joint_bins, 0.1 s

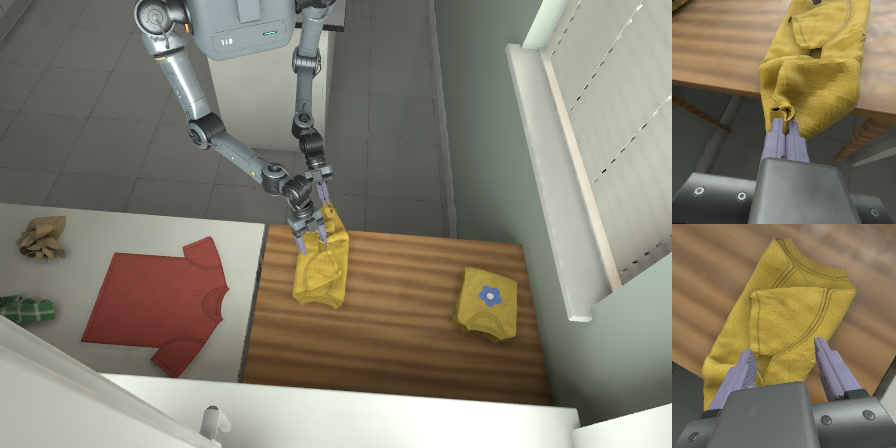R joints 28 -5 -30 68 -5 -71 25, 620 -4 883, 42 8 -91, 20 -98 0, 67. L joints -20 -1 -23 102 23 -30 -31, 452 112 836, 79 -3 -61, -29 -90 -32, 5. Torso joints 518. Base. Camera 1258 -263 2093, -48 25 -84, 39 92 5

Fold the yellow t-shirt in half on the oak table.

128 128 128 128 128 128 128 182 129 128 127 127 127 128 128 19 128 128 128 129
